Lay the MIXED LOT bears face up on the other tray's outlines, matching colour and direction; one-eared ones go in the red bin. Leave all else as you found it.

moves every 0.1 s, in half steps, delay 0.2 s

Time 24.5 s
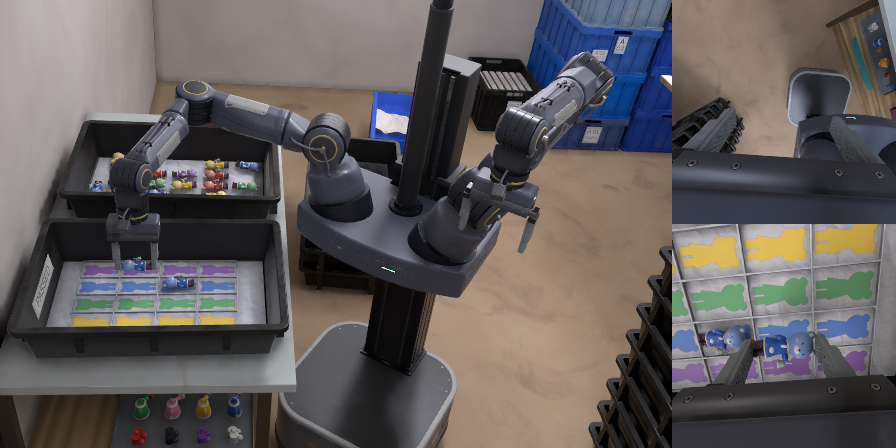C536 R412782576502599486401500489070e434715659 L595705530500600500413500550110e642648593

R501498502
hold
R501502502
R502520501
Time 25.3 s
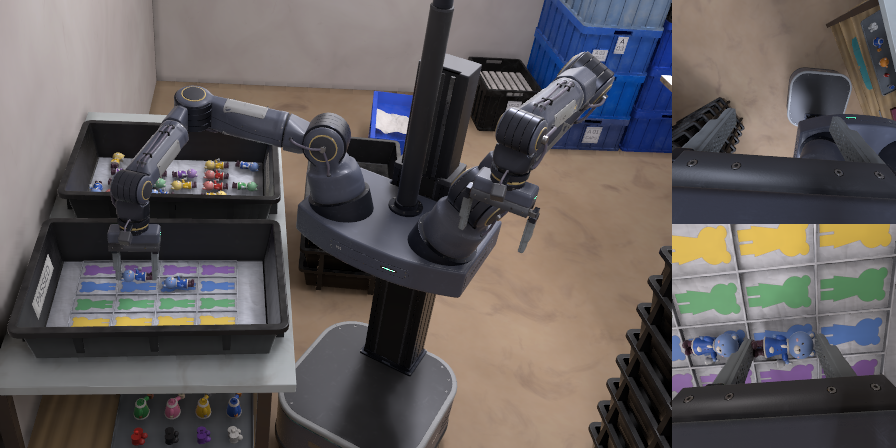C536 R412790576502599486401500489070e434719659 L595705530500600500413500550110e642648593

hold
hold
hold
hold
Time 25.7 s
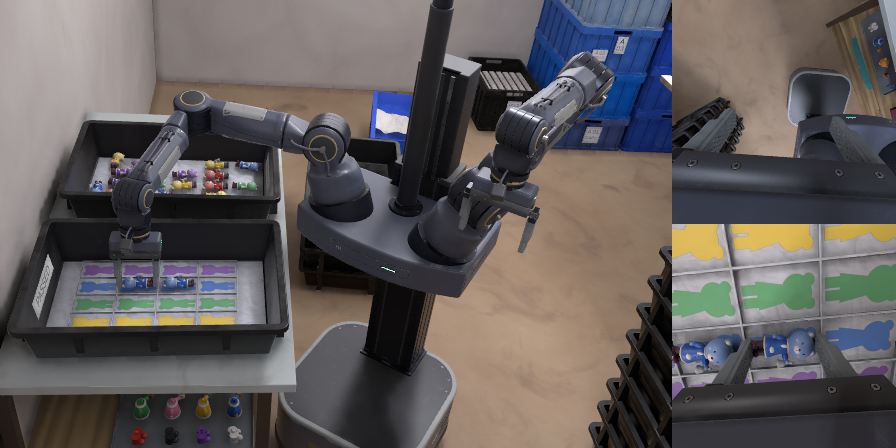C536 R413792576501599486401500489081e434720658 L595705530500600500413500550110e642648593

R500494500
R500480500
R502460501500500500460
R507428508500502500460
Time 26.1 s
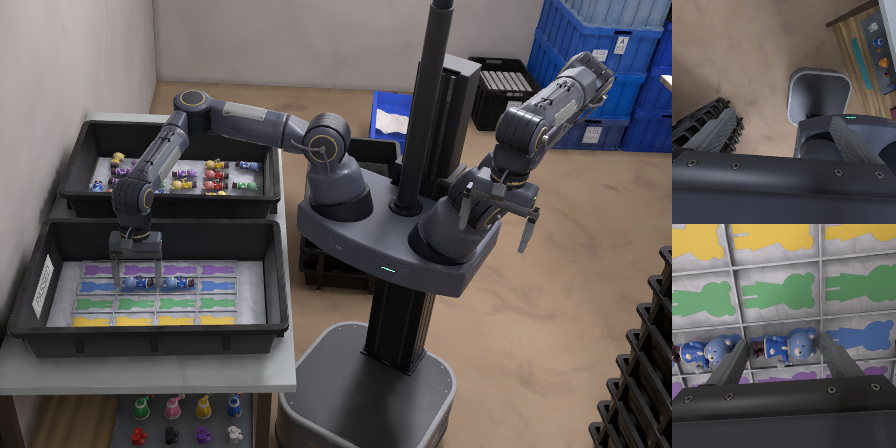C536 R412792576501599486401500489081e434719658 L595705530500600500413500550110e642648593

R512404519501506498460
R529394546505516494500e519436540
R546402570506526494500e529434560
R559422593508534493470e541432580
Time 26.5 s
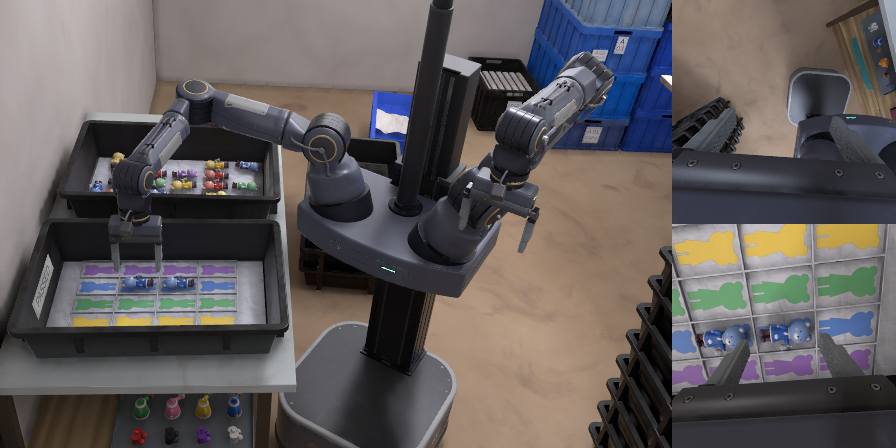C536 R414776579502599487400501492077e436708663 L595705530500600500413500550110e642648593

R569442609510540493500e553434591
R573464618510540491500
R577476623510542491500
R575488622510540493500
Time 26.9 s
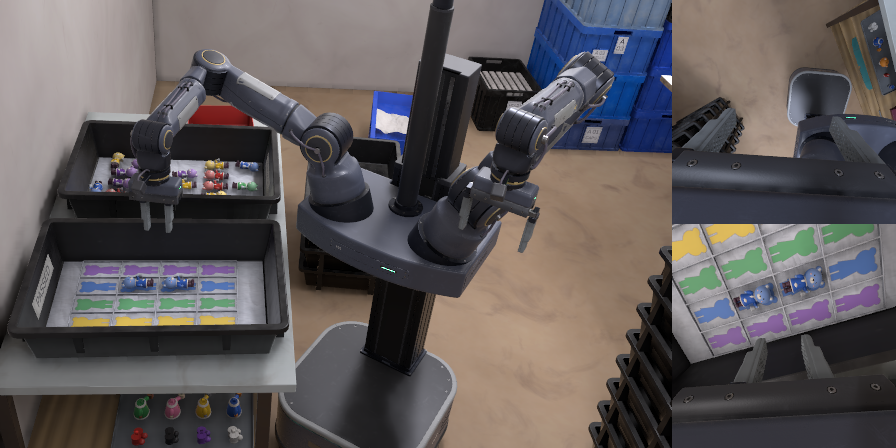C536 R426761599503600492402505518040e447694682 L595705530500600500413500550110e642648593

R577494623511542495500e595456586
R577500623511542495500e603468584
R577502623511542495500e615474582
R576502621511540495500e620482572
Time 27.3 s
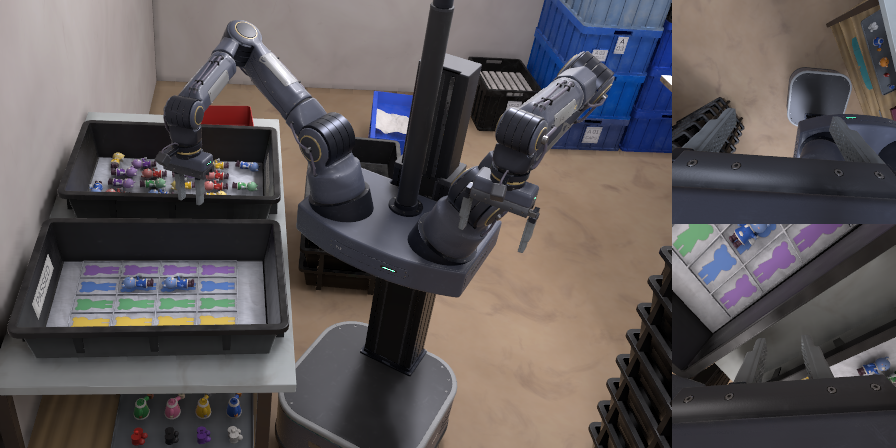C536 R442758625506600498412506546040e467685701 L596705530500600500413500550110e642648593

R576506621513540494500e625494567
R569530611513540496500e612506554
R559560599511538497500e594512540
R543584573510530499500e550518527
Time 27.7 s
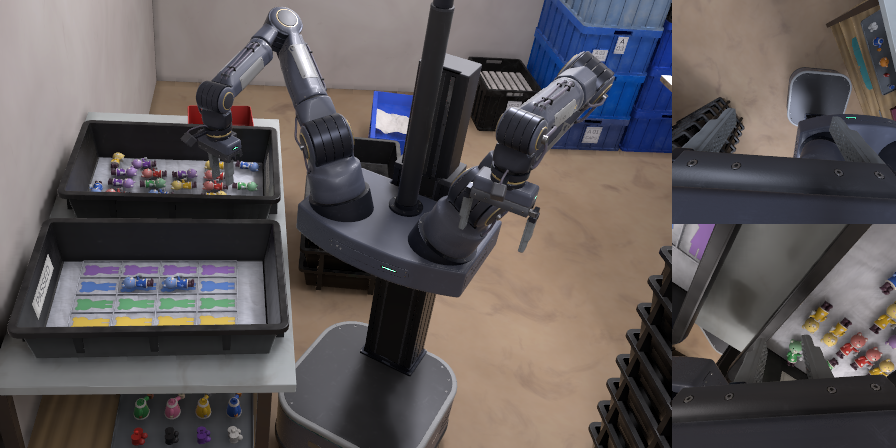C536 R457760650509600504429504570040e492683715 L596705530500600500413500550110e642648593

R527594542506520500500e505526515
R512576517504510499500e478528509
R504554507
R500526500
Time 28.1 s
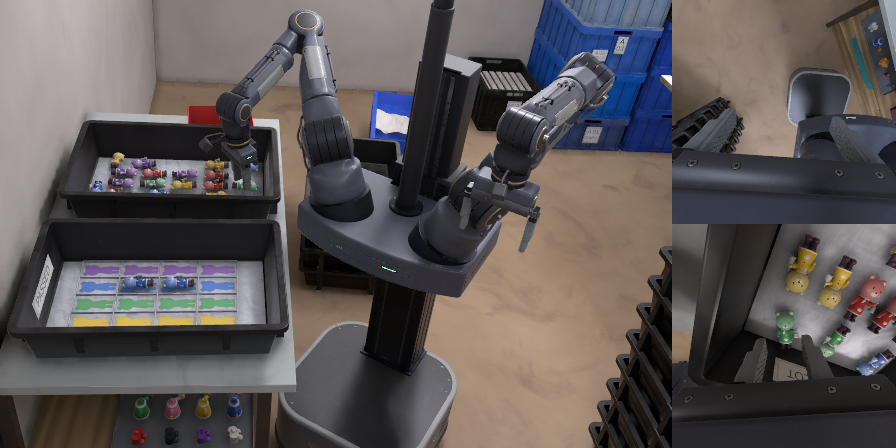C536 R465777663511599507444500583040e496688719 L596705530500600500413500550110e642648593

hold
hold
hold
R500522500500502500500
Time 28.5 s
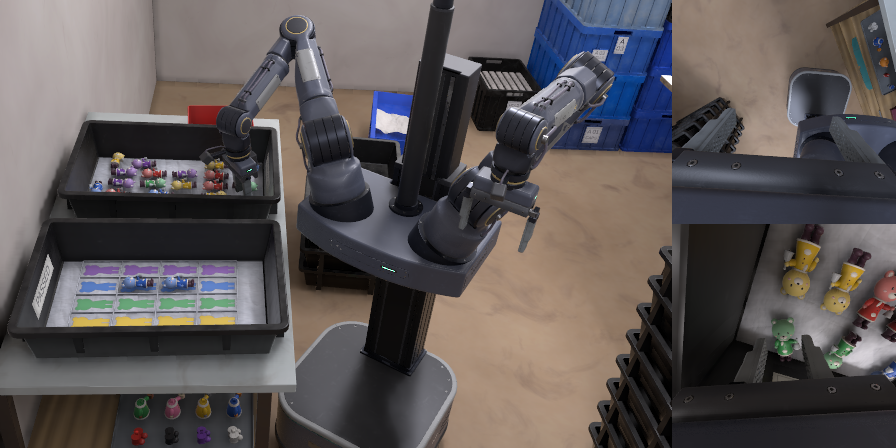C536 R466782663512599508445500583040e494690719 L596705530500600500413500550110e642648593

R500544500
R499548498
R499536498501502502485
R500522500
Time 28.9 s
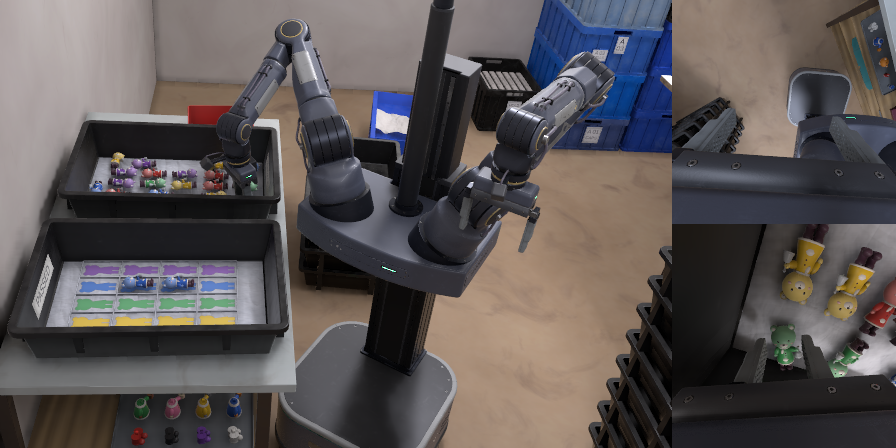C536 R466790663512599508445500584040e490694720 L596705530500600500413500550110e642648593

R500508500500500500500
hold
hold
hold
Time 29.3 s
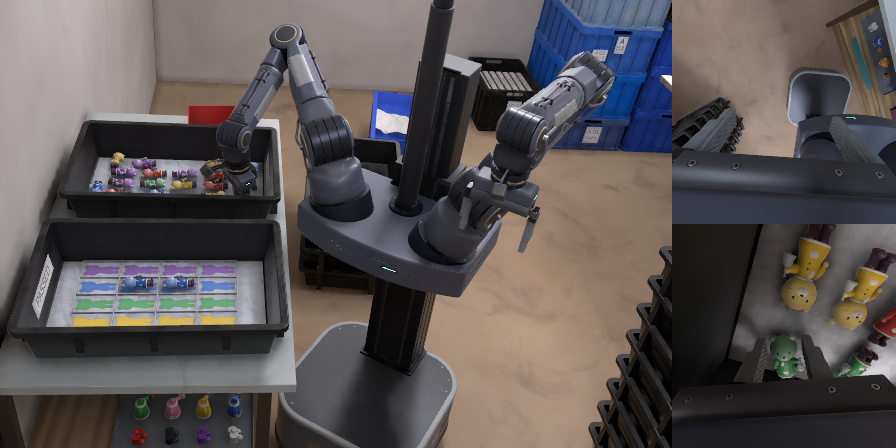C536 R465792663512599508446500584031e489696720 L596705530500600500413500550110e642648593

R500496500
R502482499500500500492
R502462499e520476498
R499434498e534456494
R498410494500502500500e542442487
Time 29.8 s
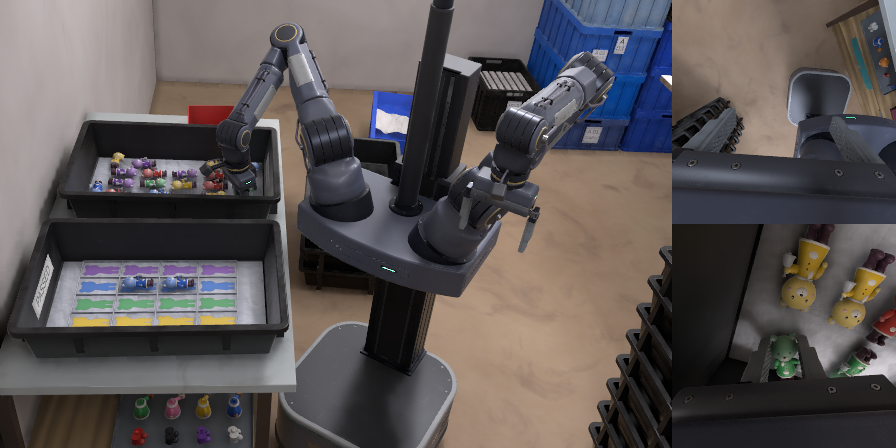C536 R465790663512599508446500584030e491694720 L596705530500600500413500550110e642648593

R497390482500506500500e540438481
R492392467500510500500e520446477
R481416439500512500500e474452464
R472454414500512500500e427460447
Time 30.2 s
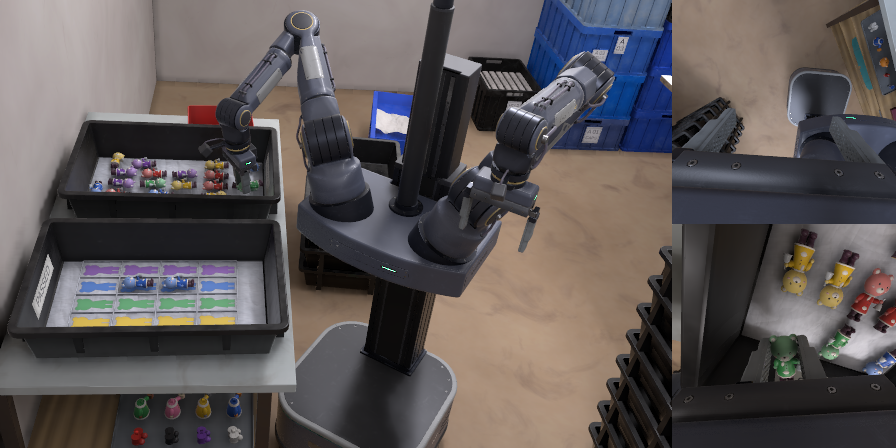C536 R465770661511599507448499586030e498681716 L596705530500600500413500550110e642648593

R464482394499512498500e396462427
R459494379498514501500e387464409
R458498375498516501500e391474402
R459500379498516501500e400494405
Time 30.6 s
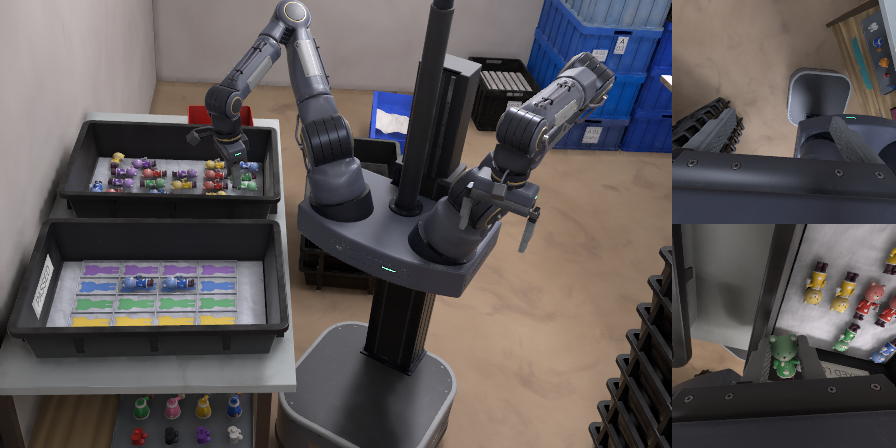C536 R458762642513599507456499590030e479673701 L596705530500600500413500550110e642648593

R458500375498516501500e403514406
R458500375499516502500e408530409
R457502371498516501500
R459506372498516501500
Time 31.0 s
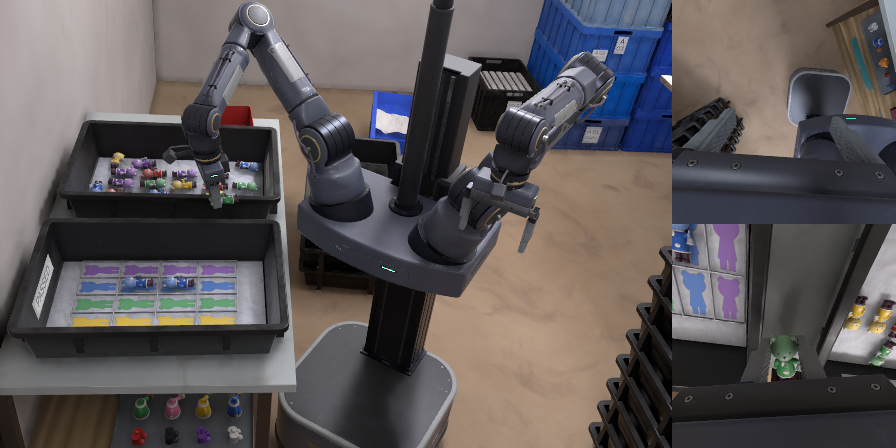C536 R450762616513599505467499594030e458675680 L596705530500600500413500550110e642648593

R459512372498516501500
R460520374499516502500
R460534381498514501500
R463548386498514501500e453588401
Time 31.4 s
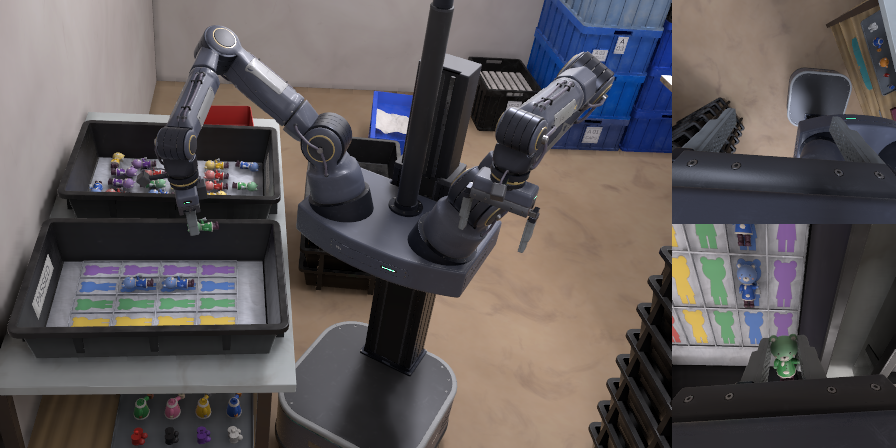C536 R441764589514599503479500598030e443685659 L595705530500600500413500550110e642648593

R470564409498510501500e460604422
R478574434499508502500e471602444
R487566464
R496548487
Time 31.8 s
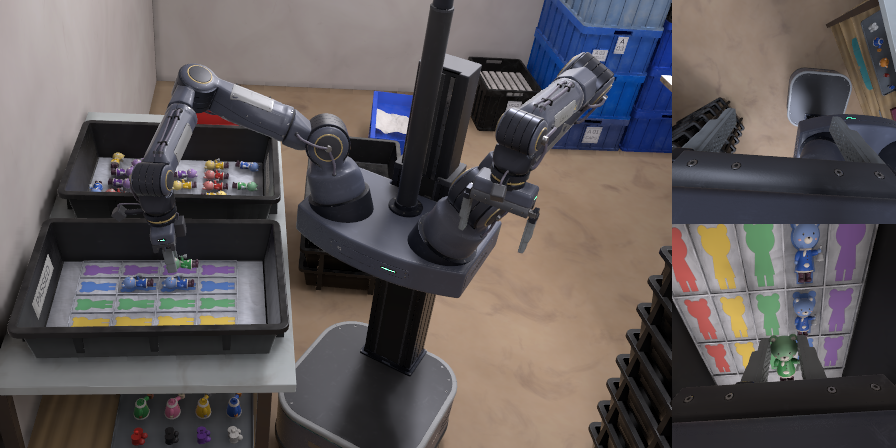C536 R433775567514599502487499599030e435705641 L595705530500600500413500550110e642648593

R499526498
hold
hold
hold
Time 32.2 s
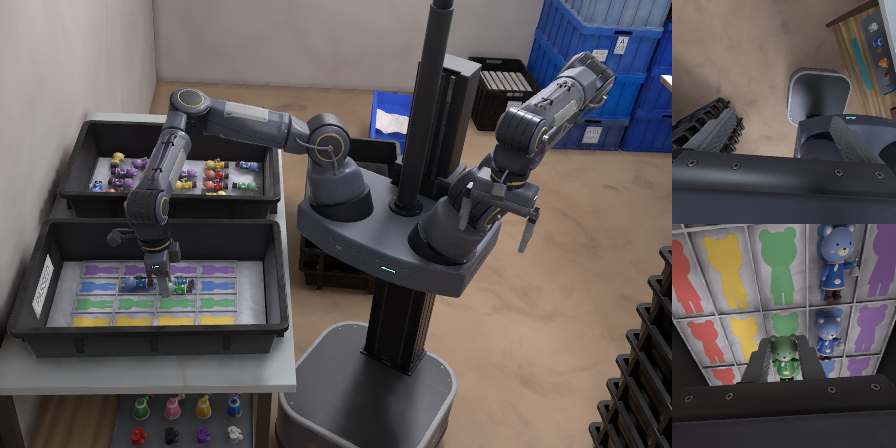C536 R432784564513599502488500599030e434710639 L596705530500600500413500550110e642648593

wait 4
R501498502
hold
hold
R502522501
R502542501499500498500
R502544501
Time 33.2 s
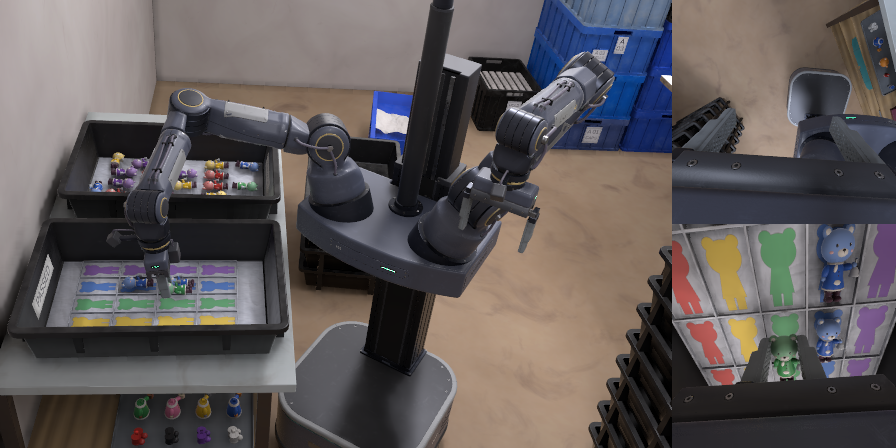C536 R432785564513599502488500599030e434710639 L596705530500600500413500550110e642648593

R501526502500500500510
R502512501
hold
hold
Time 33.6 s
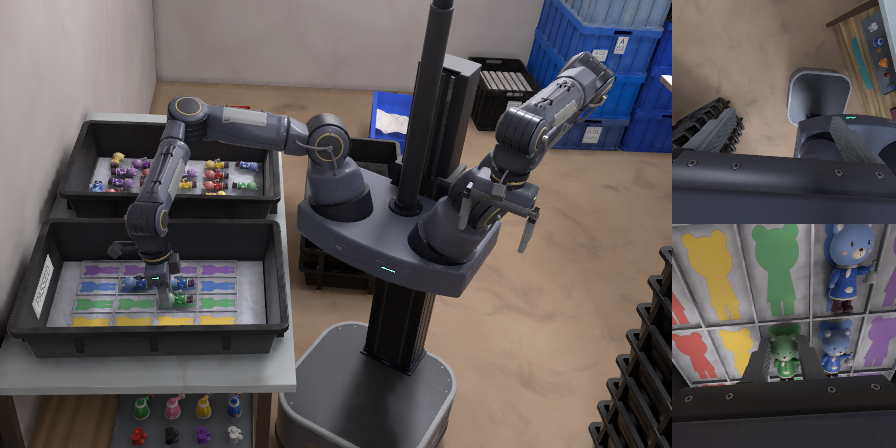C536 R432792564514599502488500599030e433714638 L595705530500600500413500550110e642648593

hold
hold
R501496502
R501482502
R501464502
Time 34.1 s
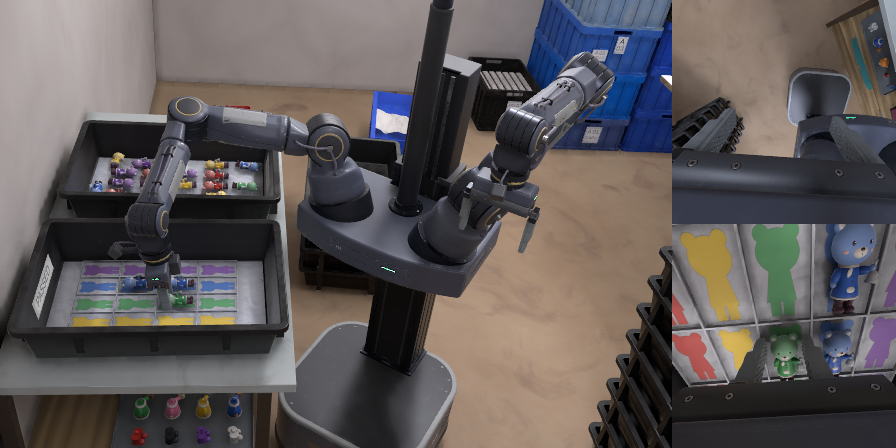C536 R432792564514599502488500599040e433714638 L596705530500600500413500550110e642648593

R504436505
R505412515
R510402541499498502500
R515402569
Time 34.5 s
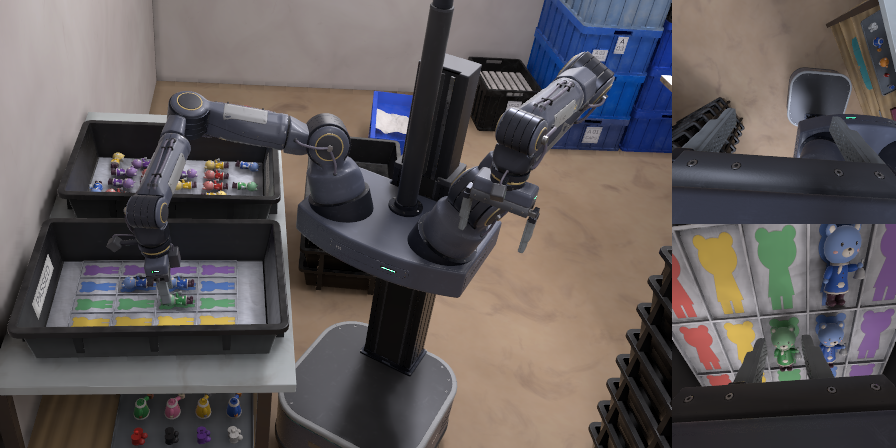C536 R432783565514599502488500599040e434707641 L595705530500600500413500550110e642648593

R520418594501498504500
R523438610501498504500
R524460620499498504500
R526474626499496504500e556452617
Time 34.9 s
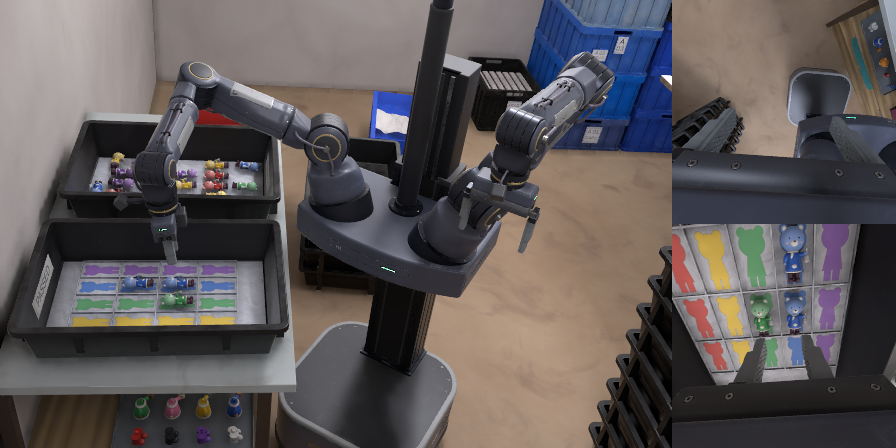C536 R435764580511599501487500599040e440692659 L596705530500600500413500550110e642648593

R526484628e566460614
R527490632501498502500e580464614
R526496628499498504500e589472607
R528500627499496504500e597484604
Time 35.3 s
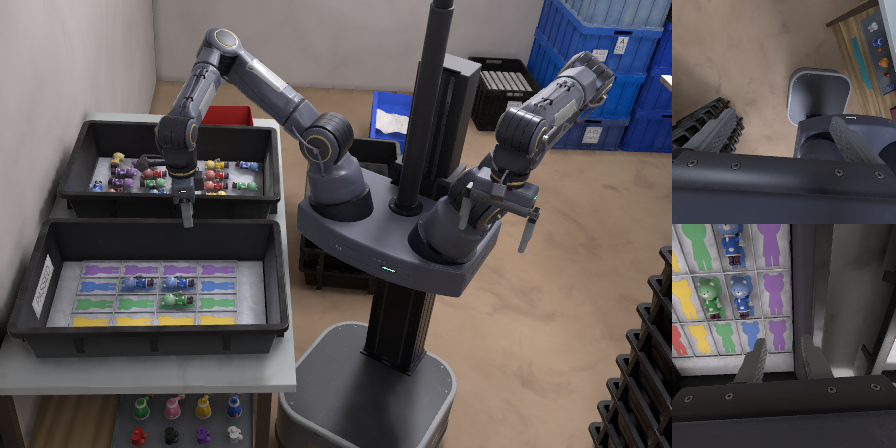C536 R440759607508600501485501599040e454683684 L595705530500600500413500550110e642648593

R526500628501496504500e602498601
R527502630501498504500e609512598
R526502626501498504500e613522591
R523508618501498504500e611528577
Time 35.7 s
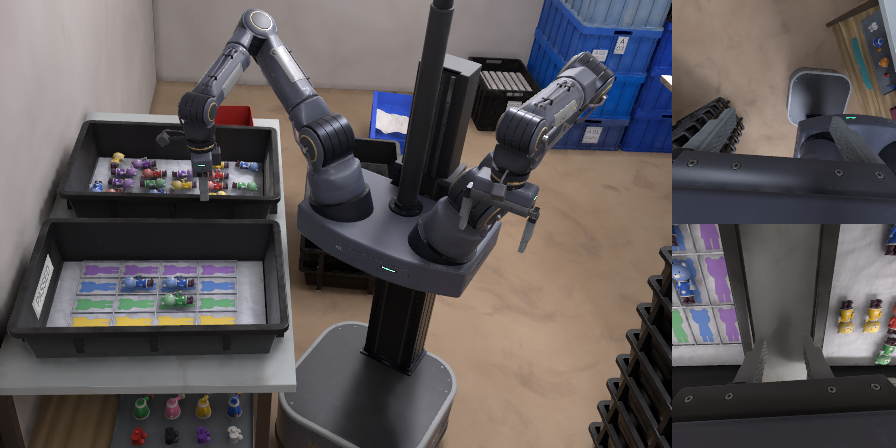C536 R446759633504600500482501598040e476682706 L596705530500600500413500550110e642648593

R518536595501498504500e584536556
R515566569501498504500e552542541
R508586539e514542525
R504590520e488544516
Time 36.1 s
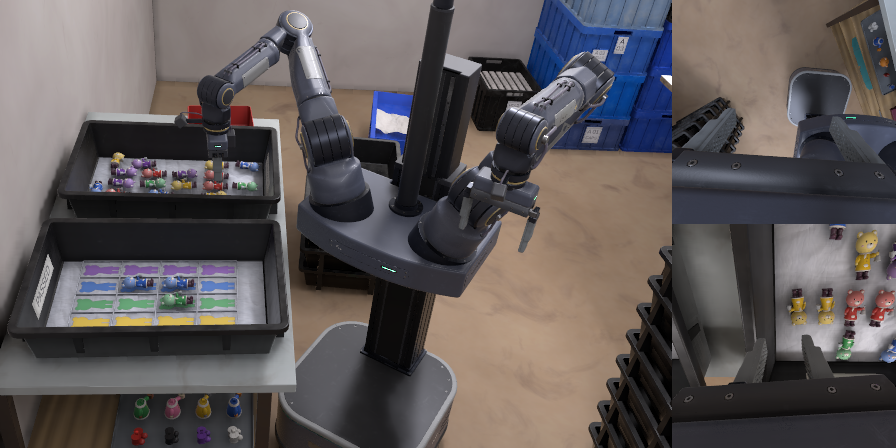C536 R450764656501600500481500598040e494689719 L596705531500600500413500550110e642648593

R502572508e482534510
R501548504
R500520500501500502500
R500506500
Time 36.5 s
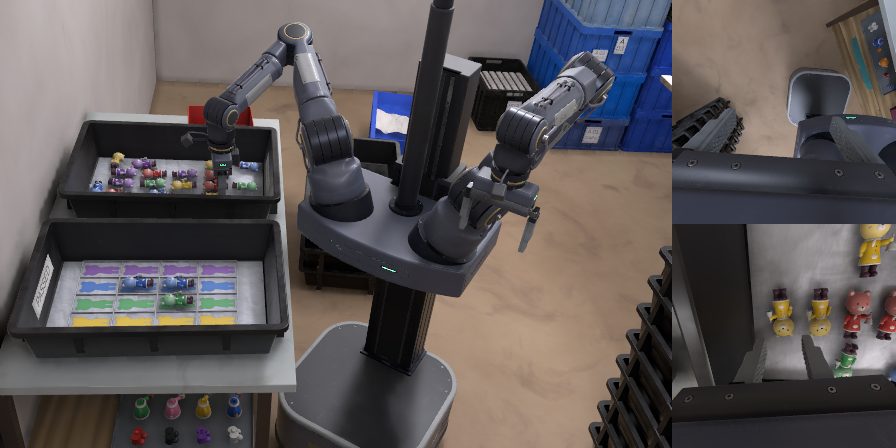C536 R451781660501600500480500598040e491697721 L596705530500600500413500550110e642648593

R502500499
hold
hold
hold
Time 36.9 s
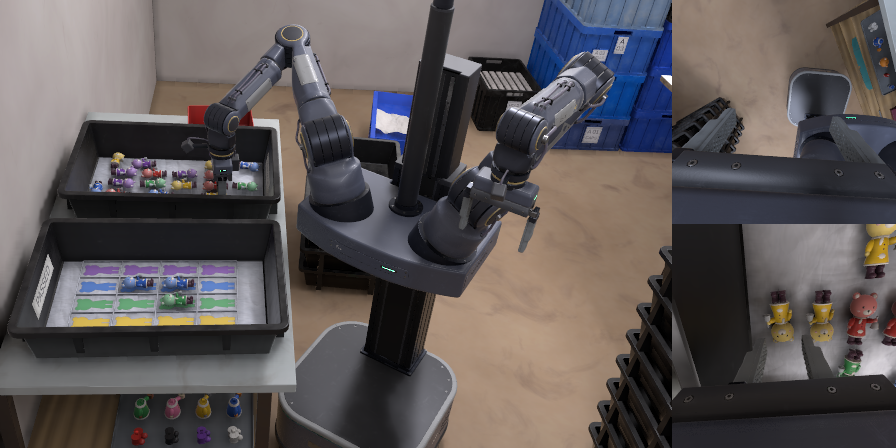C536 R451782660500600500480500598040e491697721 L596705530500600500413500550110e642648593

hold
R499500498
hold
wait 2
R500522500
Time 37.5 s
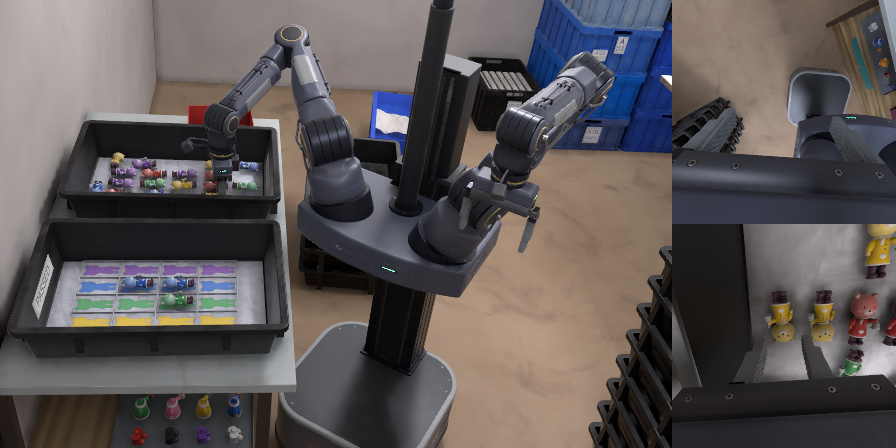C536 R451783659500600500480500598040e491697721 L596705530500600500413500550110e642648593

R500544500
R499548498
R500538500500498500484
R502520499
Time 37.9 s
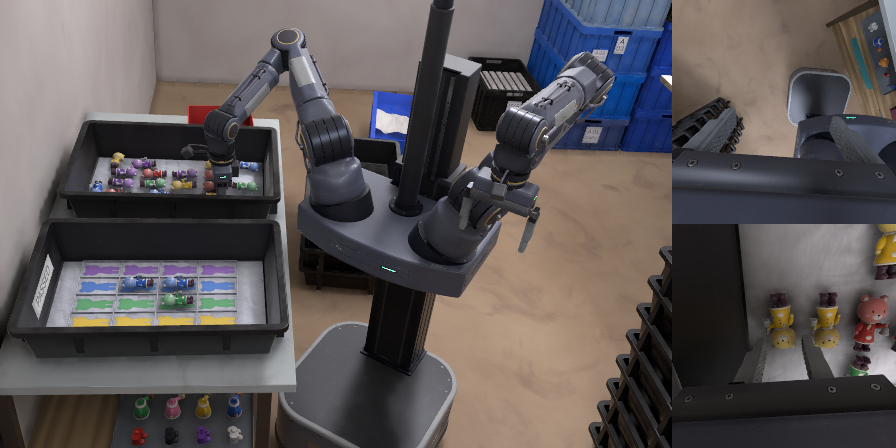C536 R451790659500600500480500598040e488701721 L596705530500600500413500550110e642648593

R502506499
hold
hold
hold
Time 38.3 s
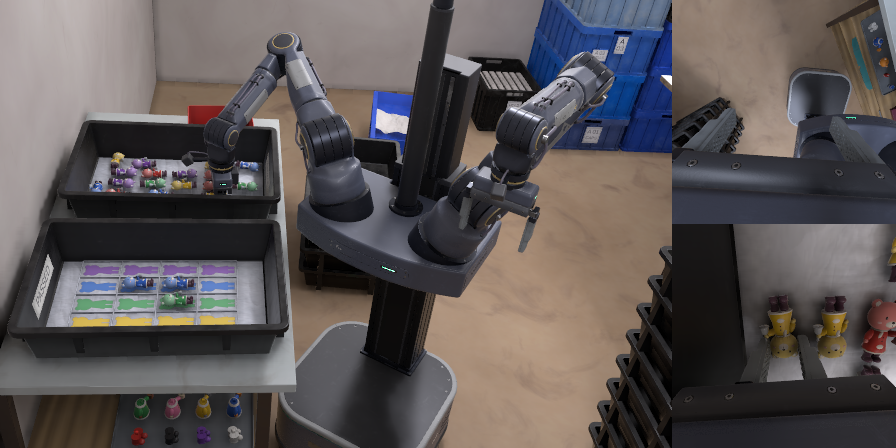C536 R451793659500600500479500598030e487703721 L596705530500600500413500550110e642648593

R500500500500500500492
Re493472490
Re486436473
Re480420460
Re480420454
Re479426450
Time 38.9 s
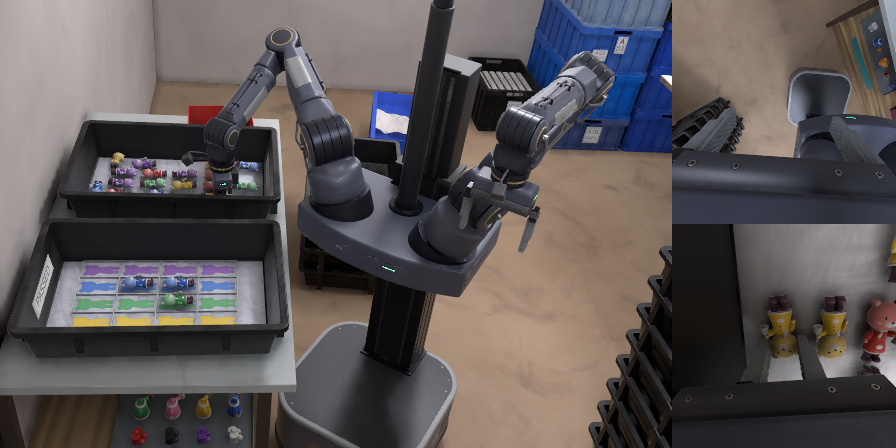C536 R451793659500600500479500598030e484693716 L596705530500600500413500550110e642648593

Re478432448
Re479438446
Re479442444
Re481452445
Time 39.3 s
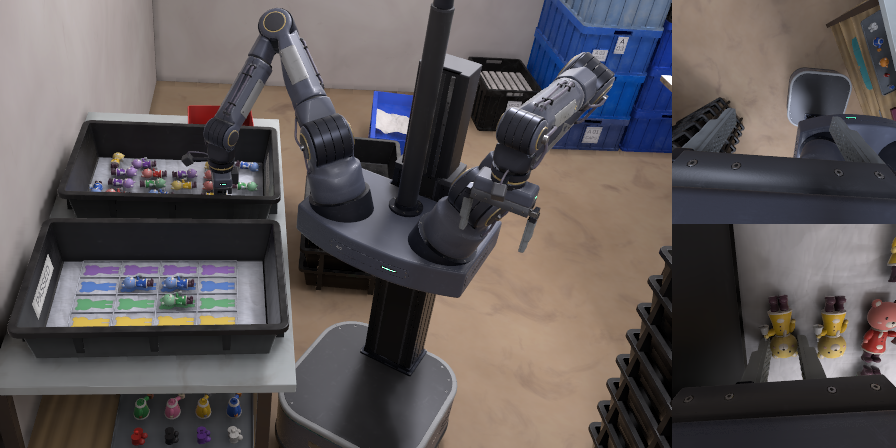C536 R451793659500600500479500598030e480678705 L596705530500600500413500550110e642648593

Re481456445
Re482462447
Re482468449
R500494500e495474462
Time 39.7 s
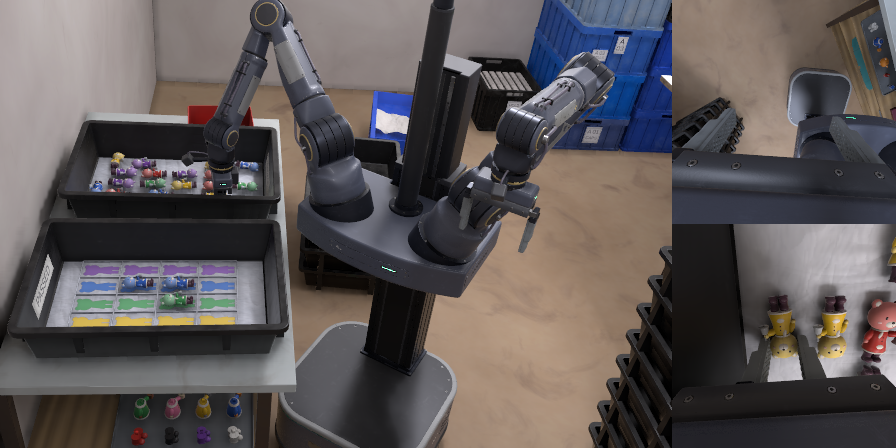C536 R451793659500600500480500598030e476668694 L596705530500600500413500550110e642648593

R500478500e514474479
R500454500
R502426499500496500500
R503414497500488500500
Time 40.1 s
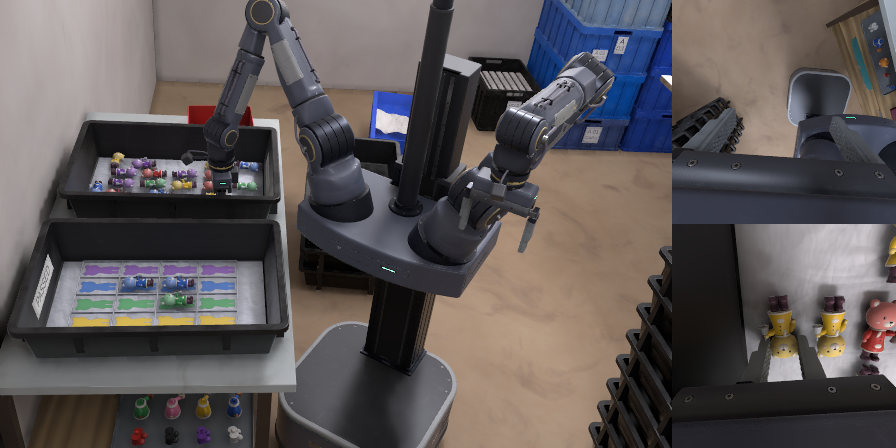C536 R450790659500600500480500598030e479662687 L595705530500600500413500550110e642648593

R502424491500480500500
R500440487499474498500
R502444487499470498500e549478489
R504444484498468499500e550498529
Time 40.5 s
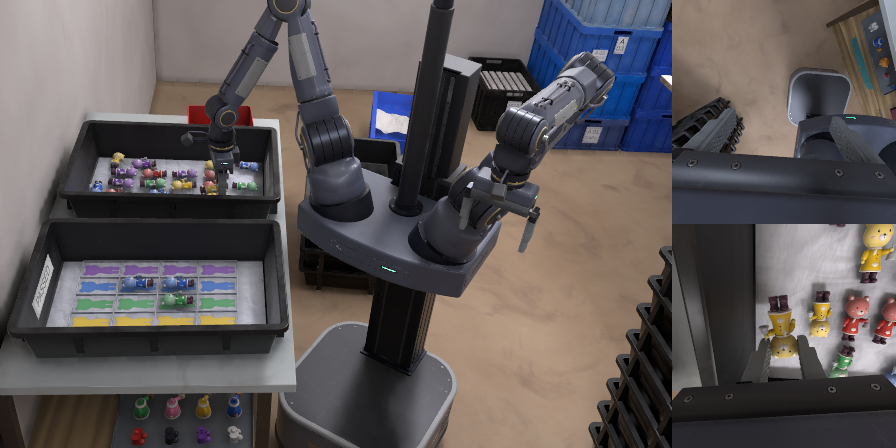C536 R451774658500600500470499595030e492650677 L596705530500600500413500550110e642648593

R503444468498456501500e540508542
R503446441500436500500e519514536
R504464409500420500500
R506486388500412500500
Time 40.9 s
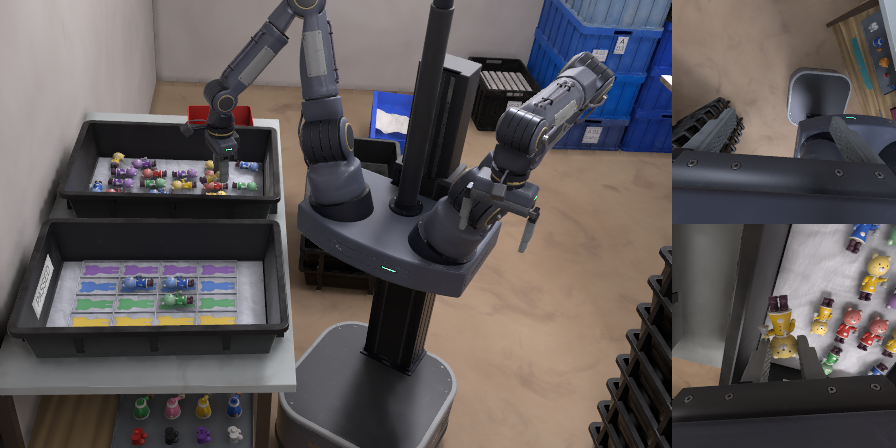C536 R451762652500600500444500583030e500650683 L596705531500600500413500550110e642648593

R508498381500412500500
R508500383498414501500
R506498383498414501500
R504498384498414501500
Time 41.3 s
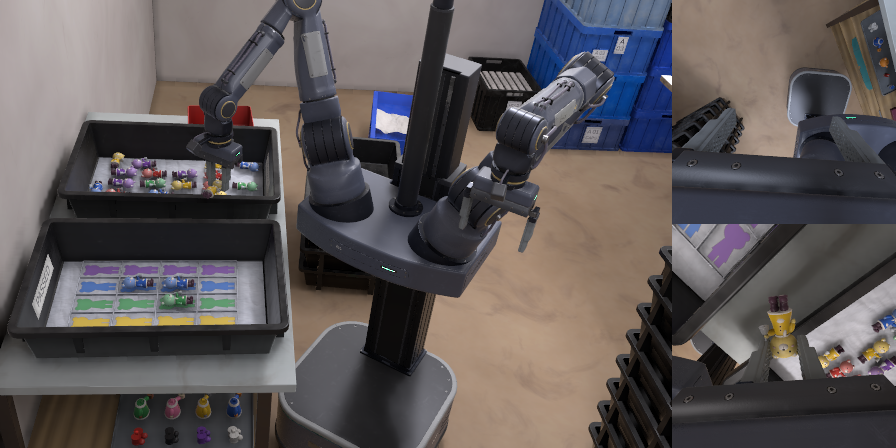C536 R452759629501600501406500533030e492646667 L596705530500600500413500550110e642648593

R503500380498412501500
R506504377498408499500
R506506377498406499500
R506510375498404501500
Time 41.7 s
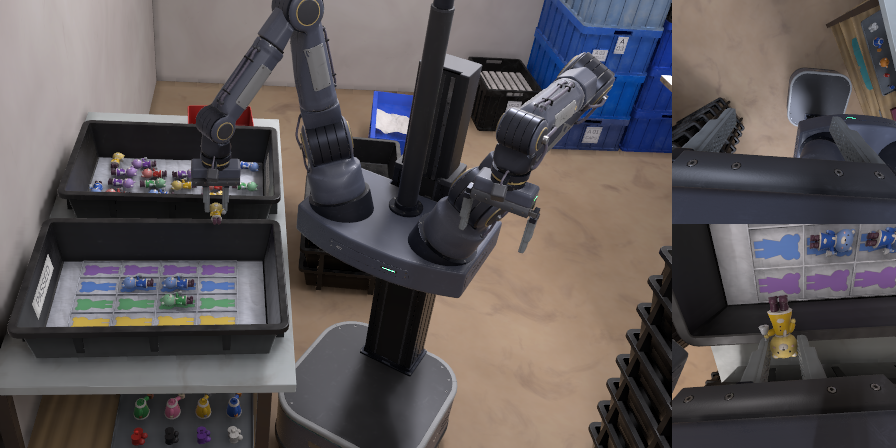C536 R454759604500600501405500470030e494643637 L596705530500600500413500550110e642648593

R504516375498406501500
R505522379498408499500
R505536379498408499500
R506552388498410501500
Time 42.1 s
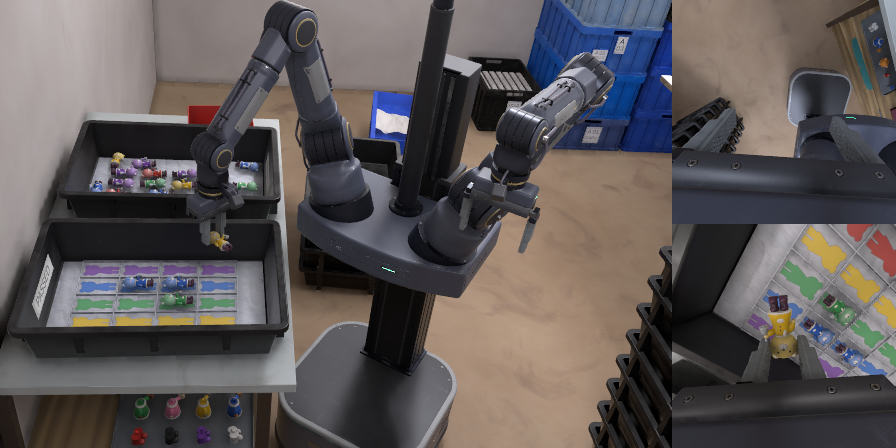C536 R455761578500600501447501416030e489649618 L596705530500600500413500550110e642648593

R503568405498424501500
R501578433498448501500
R499572461496472501500
R499556482
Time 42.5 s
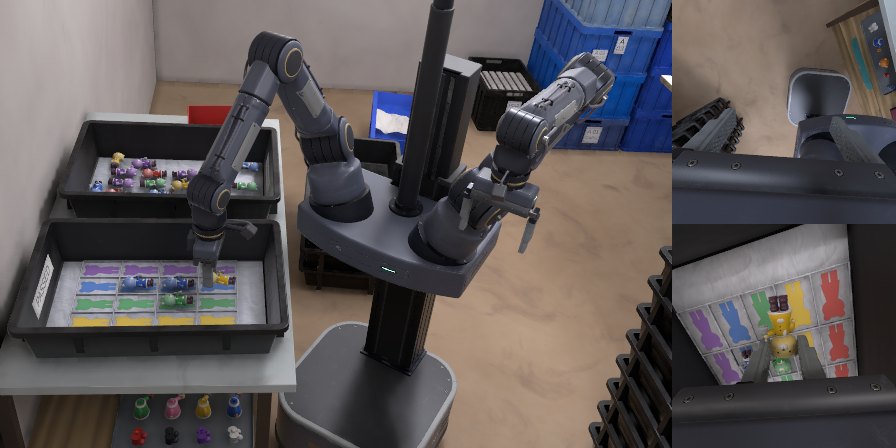C536 R457774555501600501503501400030e483661601 L596705530500600500413500550110e642648593

R498534494498498501500
R499516502
hold
R499498502
